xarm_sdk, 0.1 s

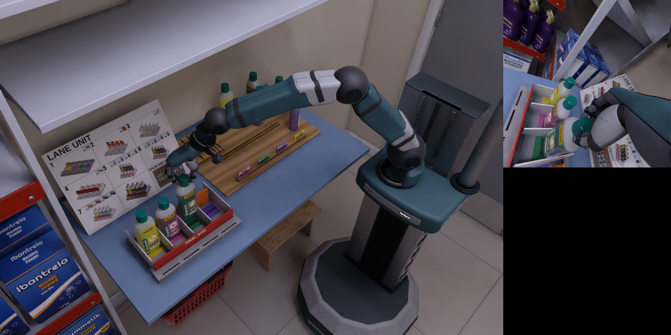R 618 -399 1087, 1 0 -100, 80 -61 1, 25, tips 15 25 125, 21 65 125, 4 64 125. Base. Camera 1045 350 2022, -47 -50 -72, -73 68 1
arm.set_servo_cartesian([618.0, -399.3, 1086.5, 179.5, -0.3, 52.8])
arm.set_gripper_position(217)
arm.move_thumb(15.5, 25.3, 124.5)
arm.move_index(21.4, 65.2, 125.2)
arm.move_middle(3.8, 64.4, 124.7)
base.move(0.0, 0.0, 0.0)

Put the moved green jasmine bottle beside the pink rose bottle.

arm.set_servo_cartesian([618.0, -399.2, 1087.7, 179.4, -0.2, 52.7])
arm.set_gripper_position(87)
arm.move_thumb(17.0, 42.4, 120.4)
arm.move_index(20.7, 54.1, 121.7)
arm.move_middle(4.1, 59.1, 122.5)
base.move(0.1, 0.0, 0.0)
